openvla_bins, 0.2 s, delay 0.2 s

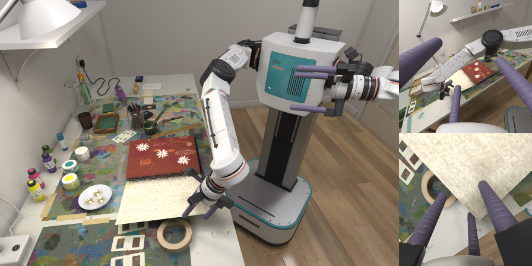R -15 253 803, -39 67 63, -14 -72 68, 72. L 278 -140 692, -94 -14 30, 33 -56 76, 116. Camera 750, 0 -81 -59

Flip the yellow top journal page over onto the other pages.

125 94 125 126 129 127 157 128 128 128 128 128 128 255
